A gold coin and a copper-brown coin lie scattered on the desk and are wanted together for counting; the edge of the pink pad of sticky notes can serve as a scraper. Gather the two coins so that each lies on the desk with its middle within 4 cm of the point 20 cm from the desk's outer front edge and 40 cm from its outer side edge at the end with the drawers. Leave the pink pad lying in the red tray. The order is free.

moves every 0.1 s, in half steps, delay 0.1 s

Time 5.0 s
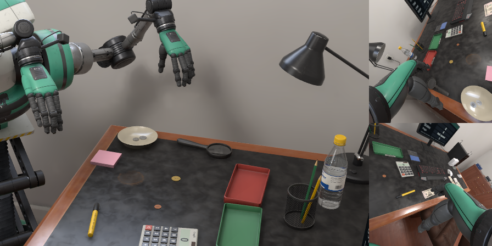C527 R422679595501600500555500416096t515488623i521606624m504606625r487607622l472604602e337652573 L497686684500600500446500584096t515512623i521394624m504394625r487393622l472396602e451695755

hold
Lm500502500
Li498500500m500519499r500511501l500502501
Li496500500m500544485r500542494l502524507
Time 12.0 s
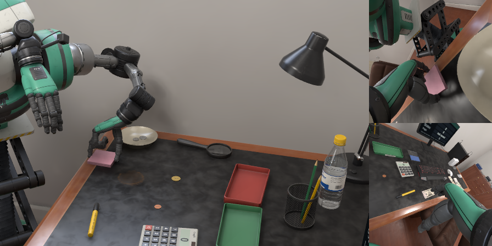C527 R422679595501600501555500416096t515488623i521606624m504606625r487607622l472604602e337652573 L448745661492593465598500478046t514494625i515408625m506456572r490460564l479461558e456701748

Lm500500497r500500497l501499498
Li501525499m500500497r500500497l500500498
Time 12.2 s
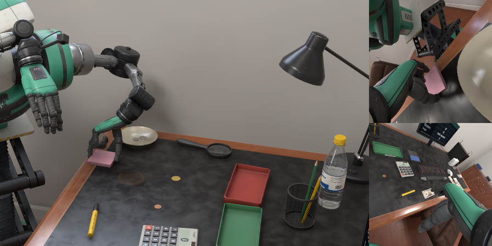C527 R422679595501600501555500416096t515488623i521606624m504606625r487607622l472604602e337652573 L448745661492593465598500478046t514493624i515408625m506456570r490460562l479461556e456701748

Lm500500497r500500497l500500498
L500496500500498500500
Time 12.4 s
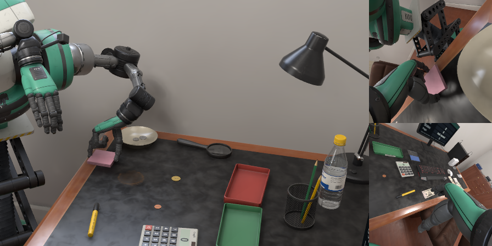C527 R422679595501600501555500416096t515488623i521606624m504606625r487607622l472604602e337652573 L448745661492593465598500478046t514493624i515408625m506456568r490460560l479460555e456701748

L502480500500496500500m500500497r500499497l500499498
L509464498500488500500
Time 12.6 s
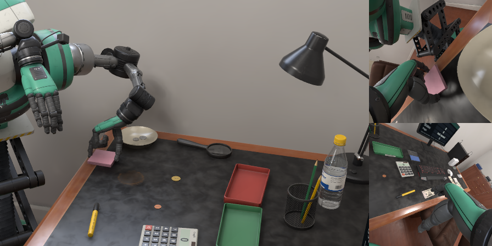C527 R422679595501600501555500416096t515488623i521606624m504606625r487607622l472604602e337652573 L448744661492593465598500479046t514493624i515408625m506456567r490460559l479460554e456701749

L526458493500468500500m500500497l500499498
L543464490498450500500
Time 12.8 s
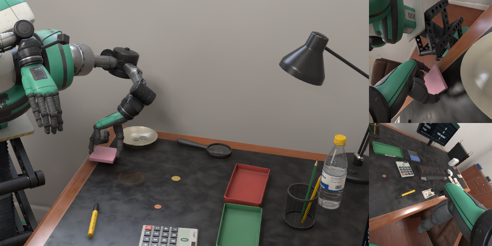C527 R422679595501600501555500416096t515488623i521606624m504606625r487607622l472604602e337652573 L449740660494593464599500484046t515493624i515408625m506456565r490459557l478460552e455702749

L558478487498442498500m500499498r500499499l500499499
L564492486498440498500e477512512
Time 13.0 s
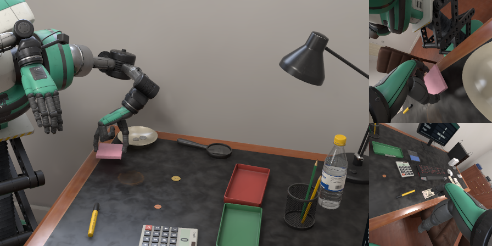C527 R422679595501600501555500416096t515488623i521606624m504606625r487607622l472604602e337652573 L455737659502593464600500504046t515493624i515408625m506456563r490459557l478459552e453704750

L566498485498440498500e482506511
L564498484498440498500r499498499
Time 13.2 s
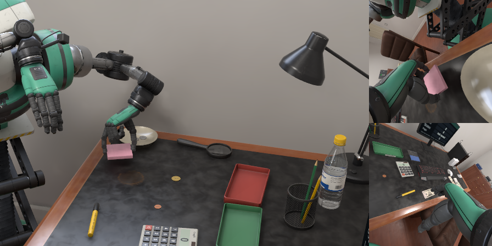C527 R422679595501600501555500416096t515488623i521606624m504606625r487607622l472604602e337652573 L462736657510593465597499525046t515493624i515408625m506455563r490459556l478459551e450706751

L565498482498440498500
L567498483498440498500
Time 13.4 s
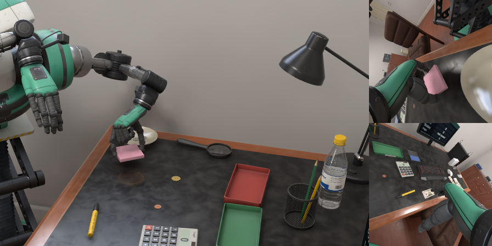C527 R422679595501600501555500416096t515488623i521606624m504606625r487607622l472604602e337652573 L469736656518593468589499545046t515493624i515408625m506455563r490458556l478459551e449706752

L567500483498440498500
L567500483498440498500
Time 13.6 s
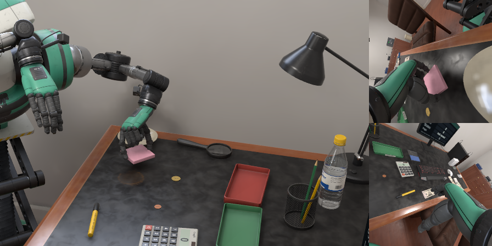C527 R422679595501600501555500416096t515488623i521606624m504606625r487607622l472604602e337652573 L476736654525593472577498563046t515493624i515408625m506455563r490457556l478458551e448707752

L567498481496440497500e506490501
L567498481497440495500
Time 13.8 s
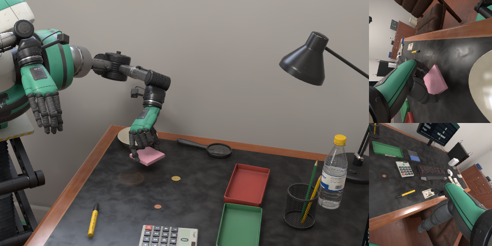C527 R422679595501600501555500416096t515488623i521606624m504606625r487607622l472604602e337652573 L483736653530593478562499578046t515493624i515408625m506455563r490457556l478458551e448707752

L567500481499440496500
L567498479498440498500
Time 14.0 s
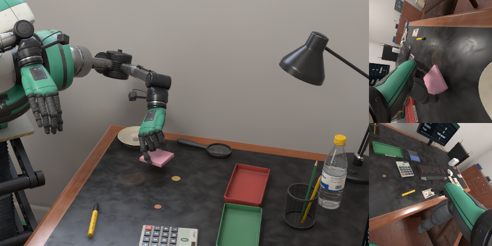C527 R422679595501600501555500416096t515488623i521606624m504606625r487607622l472604602e337652573 L490736651535592484544498590046t515493624i515408625m506455563r490457556l478458551e449706752

L567498479498440498500
L567498479499440496500
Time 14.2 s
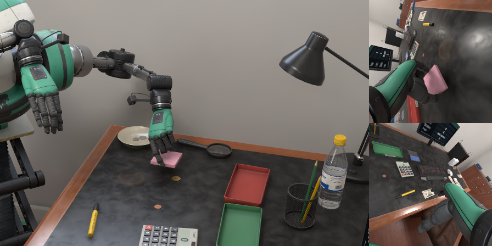C527 R422679595501600500555500416096t515488623i521606624m504606625r487607622l472604602e337652573 L498736649538592492524499597046t515493624i514408625m506455563r490457556l478458551e452704751

L569498479499440496500
L567502479499440496500
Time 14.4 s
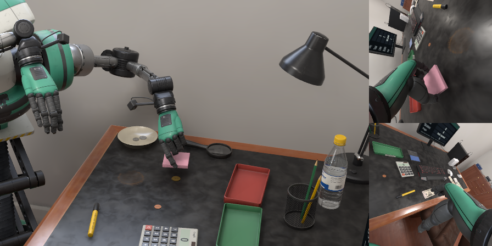C527 R422679595501600500555500416096t515488623i521606624m504606625r487607622l472604602e337652573 L505736647539592500503498600046t515493624i515408625m506455563r490457556l478458551e456702749

L565512480499440496500
L557524483499446496500
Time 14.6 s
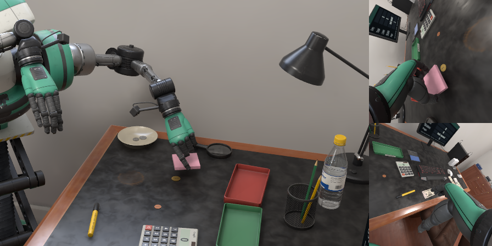C527 R422679595501600500555500416096t515488623i521606624m504606625r487607622l472604602e337652573 L512737646539592508481499598046t515493624i514408625m506455563r490457556l478458551e460698745

L537532489499460496500
L516534493498476498500
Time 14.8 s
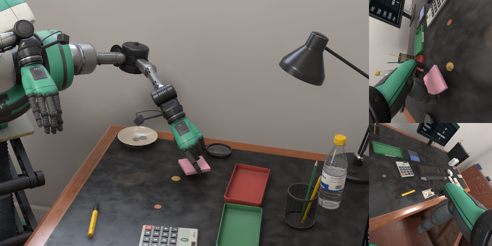C527 R422679595501600500555500416096t515488623i521606624m504606625r487607622l472604602e337652573 L518740644537591515464499593046t515493624i514408625m506455563r490457556l478458551e465694741

L502522498t500478498i502525499
L500508500
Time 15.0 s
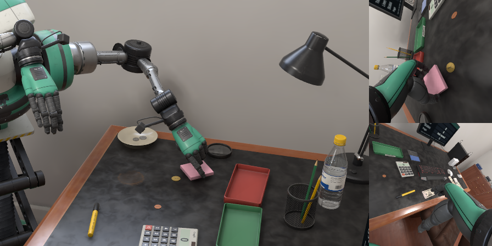C527 R422679595501600500555500416096t515488623i521606624m504606625r487607622l472604602e337652573 L519743644537591517457500590046t515493624i515408625m506455563r490457556l478458551e467692739

L498502502500500498500
hold
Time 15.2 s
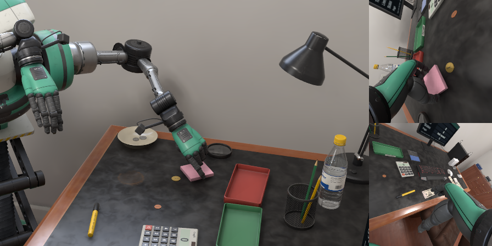C527 R422679595501600500555500416096t515488623i521606624m504606625r487607622l472604602e337652573 L519743644537591517457500590046t514494624i515409625m506455563r490457556l478458551e467691739

hold
L498500500
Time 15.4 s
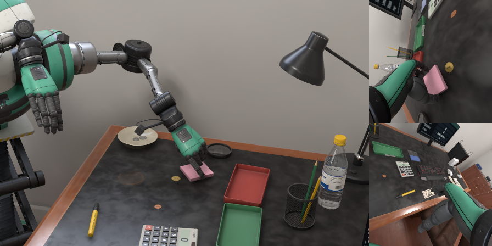C527 R422679595501600501555500416096t515488623i521606624m504606625r487607622l472604602e337652573 L519744644537591518457500590046t514494624i515409625m506455563r490457556l478458551e467692739

L489504494
L478508489
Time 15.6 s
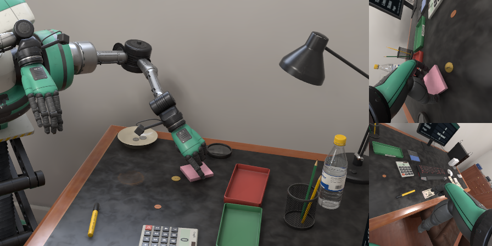C527 R422679595501600501555500416096t515488623i521606624m504606625r487607622l472604602e337652573 L518744644537591518457500590046t514494624i515409625m506455563r490457556l478458551e467692739

L467506483
L457504479
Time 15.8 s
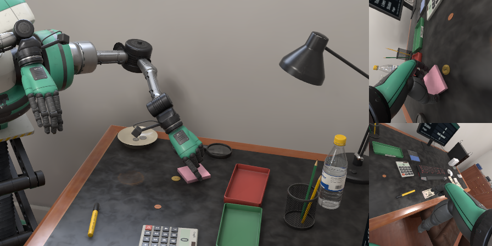C527 R422679595501600501555500416096t515488623i521606624m504606625r487607622l472604602e337652573 L516745643537591518457500590046t514494624i515409625m506455563r490457556l478458551e467691738

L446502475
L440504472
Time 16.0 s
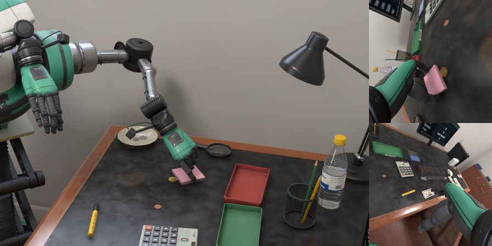C527 R422679595501600501555500416096t515488623i521606624m504606625r487607622l472604602e337652573 L511745640538591518457500590046t513494624i515409625m506455563r490457556l478458551e468690737

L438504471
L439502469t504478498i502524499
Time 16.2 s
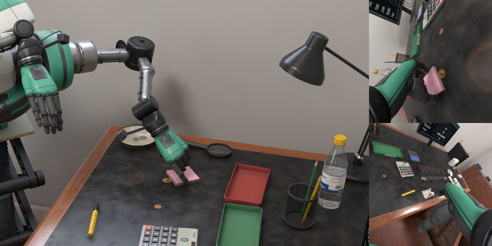C527 R422679595501600500555500416096t515488623i521606624m504606625r487607622l472604602e337652573 L505745637538591518457500590046t512494624i514409625m506455563r490457556l478458551e470688736

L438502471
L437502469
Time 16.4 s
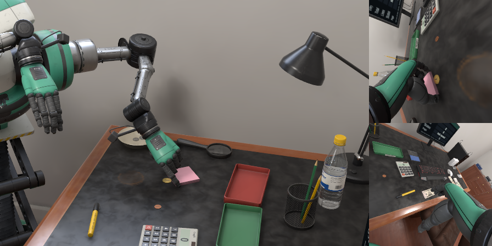C527 R422679595501600500555500416096t515488623i521606624m504606625r487607622l472604602e337652573 L498745634538591518457501590042t513491624i515412625m506455563r490457556l478458551e472685733

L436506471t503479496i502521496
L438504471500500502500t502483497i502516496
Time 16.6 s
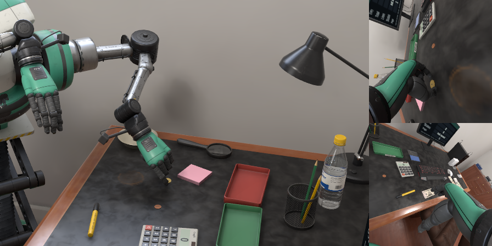C527 R422679595501600500555500416096t515488623i521606624m504606625r487607622l472604602e337652573 L492745631538591518457501590014t515473622i516431624m506455563r490457556l478458551e474680728

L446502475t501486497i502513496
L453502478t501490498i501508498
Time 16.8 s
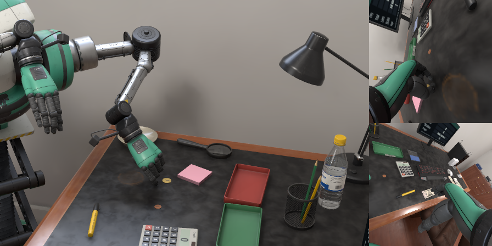C527 R422679595501600500555500416096t515488623i521606624m504606625r487607622l472604602e337652573 L486745628538591517457501590000t516461620i517443621m506455562r490457556l478458551e476675723

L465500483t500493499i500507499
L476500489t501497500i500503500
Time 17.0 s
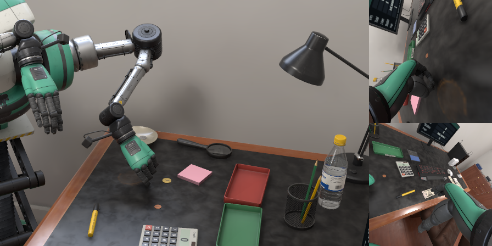C527 R422679595501600501555500416096t515488623i521606624m504606625r487607622l472604602e337652573 L482746626538591518457500590000t516457620i517445621m506455562r490457556l478458551e477671717

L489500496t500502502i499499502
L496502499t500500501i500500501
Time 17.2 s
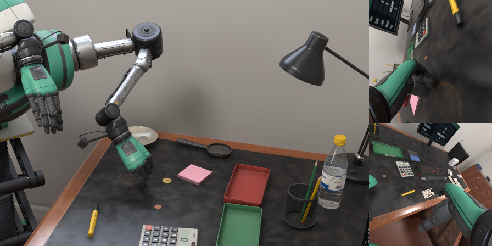C527 R422679595501600500555500416096t515488623i521606624m504606625r487607622l472604602e337652573 L480745625538591518457501590000t516457621i517446622m506455562r490457556l478458551e478669714

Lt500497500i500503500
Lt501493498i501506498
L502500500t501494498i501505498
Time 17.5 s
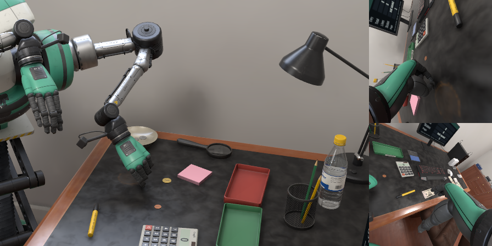C527 R422679595501600500555500416096t515488623i521606624m504606625r487607622l472604602e337652573 L479745625538591517457501590000t515458622i517446623m506455562r490457556l478458551e478669714

L500492500t500510503i499491503m500501503r500501502l500500501
L500478500t500532505i498469505m500500505r500501503l501501503
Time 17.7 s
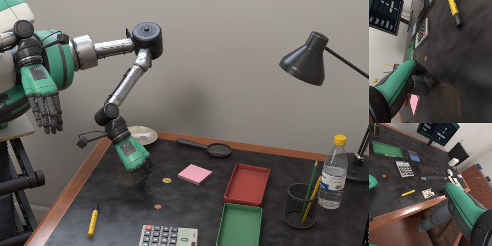C527 R422679595501600501555500416096t515488623i521606624m504606625r487607622l472604602e337652573 L479745625537591518457500590000t516457621i517446623m506455562r490457556l478458551e478669714

L502460500t500544503i498458502m500501510r500501506l501502507
L502454502t499537500i499467499m500501506r500501505
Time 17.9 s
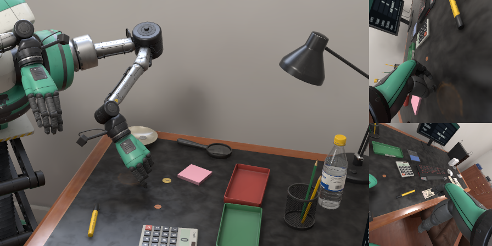C527 R422679595501600501555500416096t515488623i521606624m504606625r487607622l472604602e337652573 L479743625537591518457500590020t515476626i515426627m506456566r490458558l478459553e478669715

L500460502m500500506
L500474500m500500503r500500502l500500502
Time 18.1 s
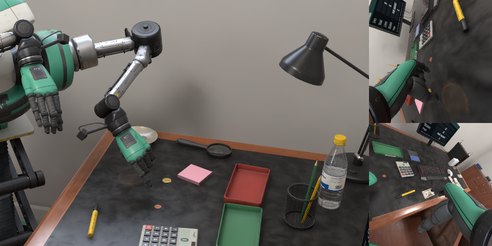C527 R422679595501600501555500416096t515488623i521606624m504606625r487607622l472604602e337652573 L479738625537591517457501590055t515500625i515404626m506457571r490459562l479461558e477669717

L500486500t500503499r500500502
Lr500500502
